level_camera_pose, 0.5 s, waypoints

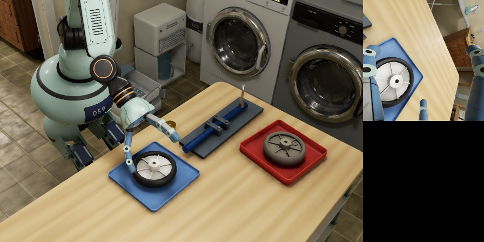R -34 735 751, 59 59 -55, -38 -40 -83, 142, tips 0 -91 142, 79 45 142, -78 45 141. Camera 861, 2 65 76, 100 -3 0
R491684438559559445462460417142t500500500i500500500m500500500

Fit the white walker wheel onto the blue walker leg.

R491698439559559445462460417142i499500500
